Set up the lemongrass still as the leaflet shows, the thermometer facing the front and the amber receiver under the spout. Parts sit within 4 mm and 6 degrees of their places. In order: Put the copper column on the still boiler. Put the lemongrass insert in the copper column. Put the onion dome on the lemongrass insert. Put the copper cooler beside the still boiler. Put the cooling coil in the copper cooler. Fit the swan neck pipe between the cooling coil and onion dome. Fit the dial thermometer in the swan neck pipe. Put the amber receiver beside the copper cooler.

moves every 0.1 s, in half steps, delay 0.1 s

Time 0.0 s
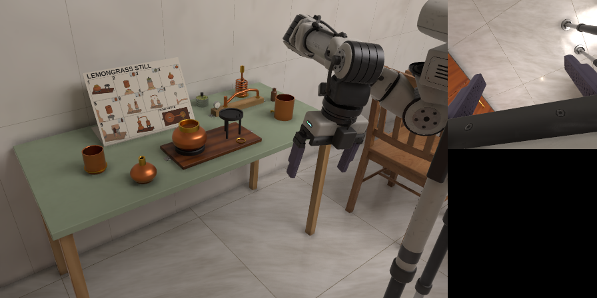C531 R545607404486599507593511534110e550559490

hold
R500494500
R500480500e500482500
R500464500e500464500
R500452500e500454500
R500450500e502454499
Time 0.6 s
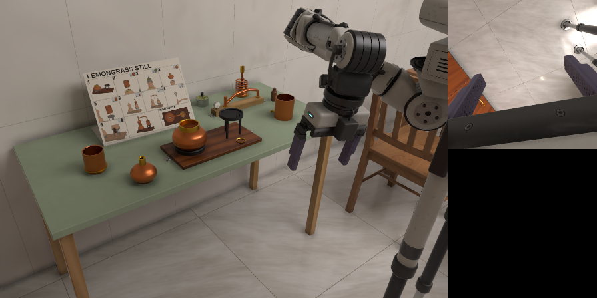C531 R545601404486599507593511534110e550556490

R500454500e502456499
R500462500e500460500
R500478500e498468501
Re498484501
R500500500
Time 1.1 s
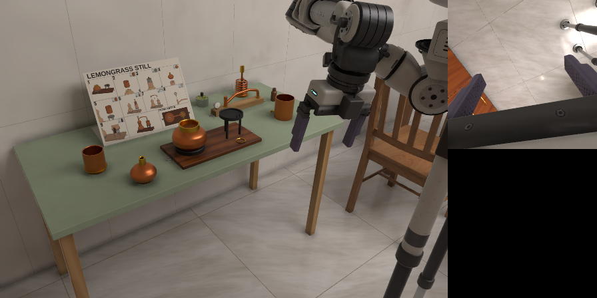C531 R545592404486599507593511534110e550545490

hold
hold
hold
B502500500
B509499500
B519499500
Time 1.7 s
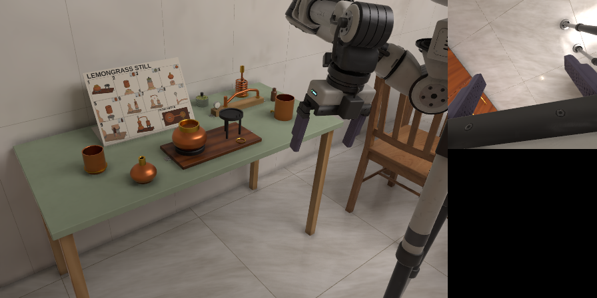C531 R545592405486599507593511534110e550544490

B530498500
B540497500
B549496500
B556496500
B561496500
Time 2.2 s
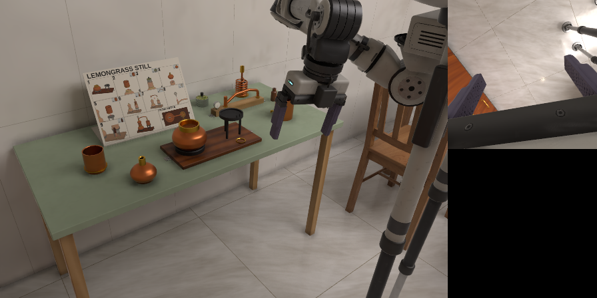C531 R535592418486599507593511534110e540544504

B565495500
B568495500
B569495500
B569495500
B567495500
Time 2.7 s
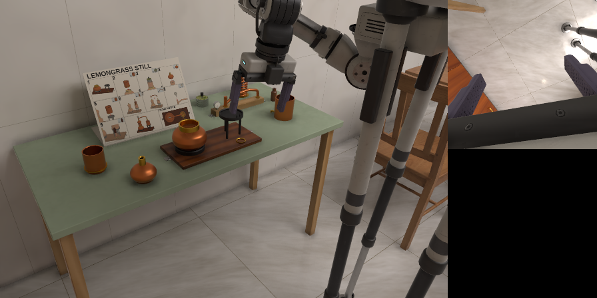C531 R515592447486599507593511534110e520544532

B563496500
B558496500
B552496500
B544497500
B535498500
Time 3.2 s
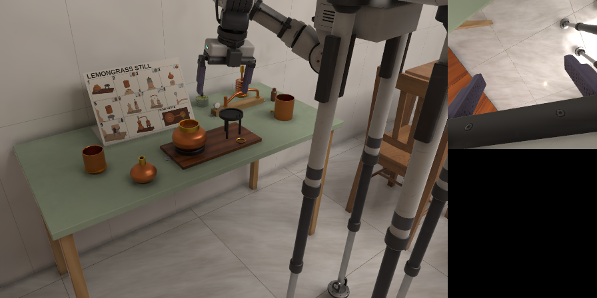C531 R496592474486599507593511534110e501544559

B525498500
B515498500
hold
hold
hold
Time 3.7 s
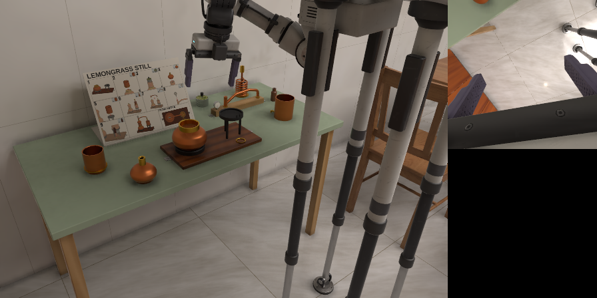C531 R489592484486599507593511534110e494544569

hold
hold
hold
hold
R482514509501494502500
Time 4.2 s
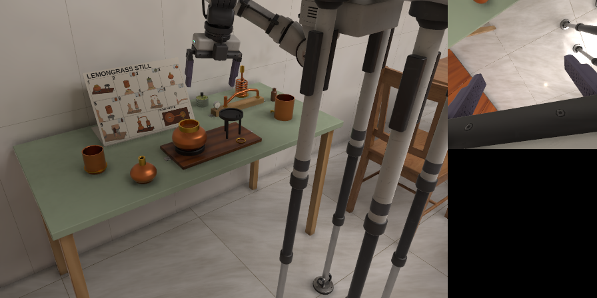C531 R489592483486599507593511534110e494544569

R462530518505488504500
R442546528506482506500
R428554533507478507500e496532527
R420558538508474509500e498532530
R418558539508474509500e498532530
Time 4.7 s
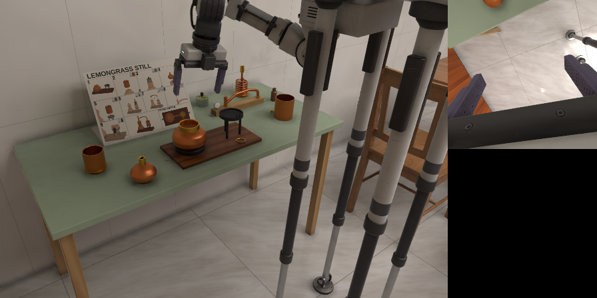C531 R478600488481598509588513546110e493550573

R416560540508474509500e499532527
R415560539511474510500e499532524
R415558539509474511500e501532523
R414556540508474509500e502530525
R413554542508474509500e503526522
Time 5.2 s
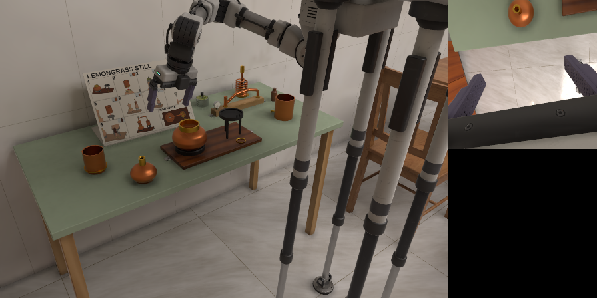C531 R456616498471595512573514567110e492559580

R414554540509474511500
R414554540509474511500
R412554541508472509500
R412554541508472509500e500526512
R412552541509474511500
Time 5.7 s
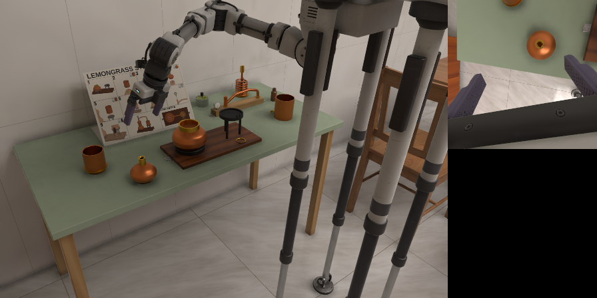C531 R433631509462592511553512584110e492567585

R412550541509474511500
R410550542508474509500
R410550542508474509500
R410550542508474509500e496532498
R412548541508474512500e493532493
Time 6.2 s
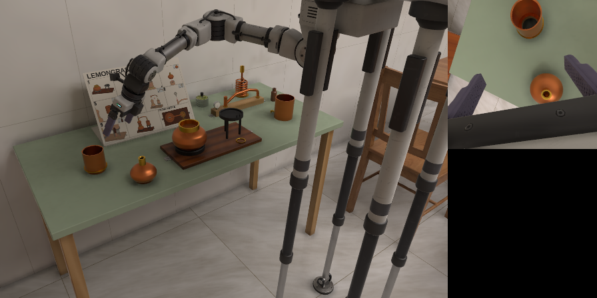C531 R410645520453588508531508595110e492576586

R414548540508474512500e495532492
R417548538508474509500
R423546536507476507500
R439538528505482508500
R457528518504486507500
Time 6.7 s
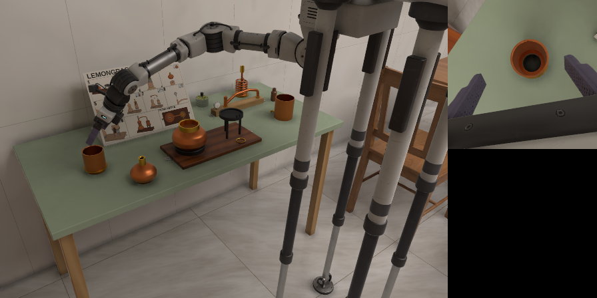C531 R388658531445584503507502600110e489586583

R478514510
R491502504
hold
hold
hold
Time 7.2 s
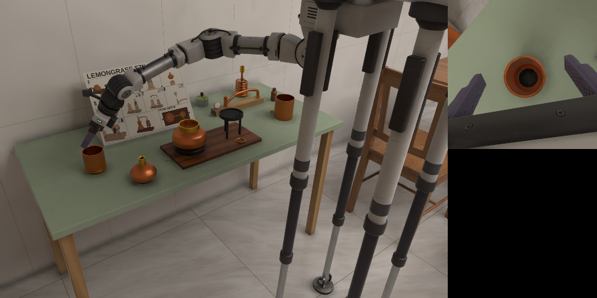C531 R382662533443582501501500600110e489589581

hold
R508514497500500500490
R514528496
R508546495
R496556498e496526483
R487556499
